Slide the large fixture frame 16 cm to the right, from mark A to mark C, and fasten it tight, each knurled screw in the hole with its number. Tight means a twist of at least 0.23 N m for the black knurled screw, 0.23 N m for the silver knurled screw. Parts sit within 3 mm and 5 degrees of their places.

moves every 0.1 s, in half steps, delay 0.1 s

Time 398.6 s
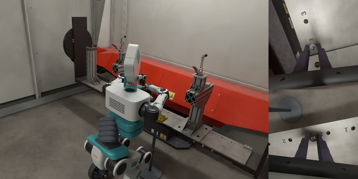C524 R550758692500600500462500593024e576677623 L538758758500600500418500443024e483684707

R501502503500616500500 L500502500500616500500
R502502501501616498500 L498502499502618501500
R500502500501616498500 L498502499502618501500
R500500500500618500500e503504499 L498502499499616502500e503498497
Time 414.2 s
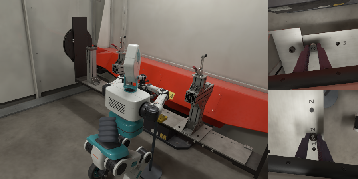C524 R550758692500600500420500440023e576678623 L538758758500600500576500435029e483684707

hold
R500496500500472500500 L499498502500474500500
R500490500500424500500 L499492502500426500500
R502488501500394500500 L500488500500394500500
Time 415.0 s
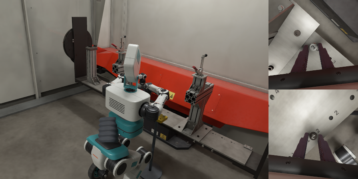C524 R550756692500600500501500400030e576678623 L538756758500600500597500523030e483683707

R500500500500384500500 L498502499500384500500
R500500500500384500500 L500502500500384500500e500494500
R500500500500384500500 L500500500500384500500
R500500500500382500500 L500498500500382500500
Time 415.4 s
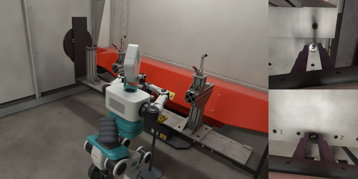C524 R550756692500600500579500438030e577679623 L538756758500600500543500590030e483683707

R497500501500382500500 L500500500500382500500
R499502502499384502500 L500502500498384499500
R500500500499384502500 L501500498498384499500
R500500500500384500500 L500500500500384500500e498492499
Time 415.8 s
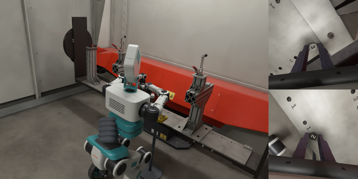C524 R550756693500600500597500524030e577680623 L538756758500600500456500590030e483683707

R500500500500384500500 L500500500500384500500
R500500500500384500500 L500498500500384500500
R500500500500384500500 L500502500500384500500
R500502500500384500500 L500502500500384500500
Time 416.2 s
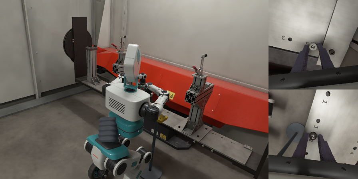C524 R550756693500600500542500591030e577681623 L538756758500600500402500521030e483682707

R500506500500384500500 L498504499500384500500e497496501
R500508500500384500500 L500506500500384500500
R500508500500384500500 L500508500501384498500
R500508500500384500500 L501510498501384498500
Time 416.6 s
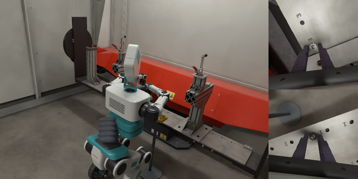C524 R550757693500600500455500589030e577682623 L538756758500600500423500437030e483682707

R500508500500384500500 L500508500500384500500
R500506500500384500500 L502506501500384500500e509498499
R500504500500384500500 L500504500500384500500
R500502500500436500484 L500500500500438500484
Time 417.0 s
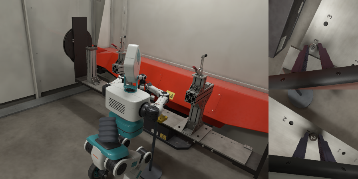C524 R550758693500600500402500521030e577683623 L538758758500600500501500400030e483683707

R500500500500532500500 L498502499500532500500
R500498500501596498500 L500500500500596500500
R500500500501616498500 L499500502500614500500
R500500500500618500500 L500500500500616500500e502494501
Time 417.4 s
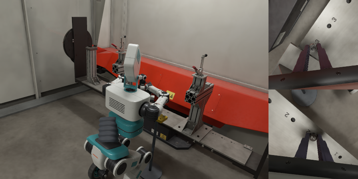C524 R550758693500600500404500528024e577683623 L538758758500600500493500400024e483684707

R500500500500616500500 L500500500500618500500
R500500500500616500500 L500500500500618500500
R500500500500616500500 L500500500500616500500
R500500500500616500500 L500500500500616500500
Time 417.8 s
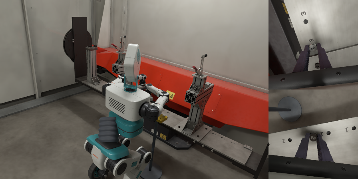C524 R550759692500600500462500593023e577683623 L538758758500600500418500443024e483683707

R500500500500616500500 L500500500500616500500
R499500502500618500500 L500500500500616500500e502496501
R499500502502618501500 L500500500500616500500
R499500502502616501500 L500500500500616500500
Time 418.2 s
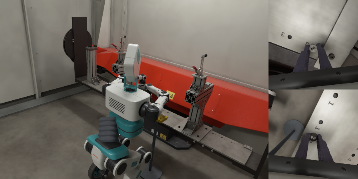C524 R550759692500600500549500587023e577683623 L538758758500600500404500529024e483684707

R499500502500616500500 L500500500500616500500
R499500502500616500500 L500500500500616500500
R499500502502616501500 L500500500500616500500e498496499
R499500502503616499500 L500500500500618500500
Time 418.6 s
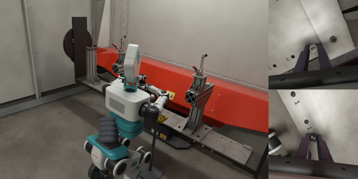C524 R550759692500600499599500516023e576682623 L538759758500600500463500593024e483685707

R499500502500616500500 L500500500500618500500
R499500502500616500500 L500500500502616501500
R499500502501616498500 L500500500500616500500e501496498
R501500503501616498500 L500500500500616500500
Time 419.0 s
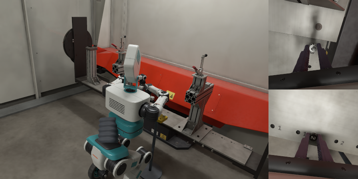C524 R550759692500600499574500433023e577682623 L538759758500600500550500587024e483685707

R502500501501616498500 L500500500500616500500
R502500501500618500500 L500500500500616500500
R502500501500618500500 L500500500500616500500
R500500500500616500500 L500500500500616500500e502496501
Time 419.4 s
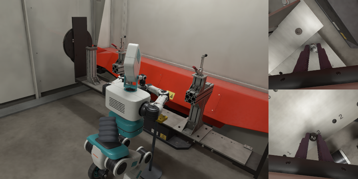C524 R550759692500600500493500400023e577681623 L538759758500600500599500516024e483685707

R500498500500616500500 L500500500500616500500
R500498500500590500500 L500500500500590500500
R500498500500542500500 L500500500500542500500
L500500500500510500500
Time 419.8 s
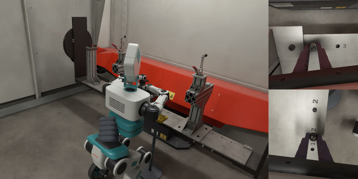C524 R550759693500600500423500436023e577680623 L538759758500600500579500439024e483685707

hold
L500500500500500500500
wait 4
R500496500500500500510 L500500500500500500510
R500496500500500500507 L500500500500500500506
hold
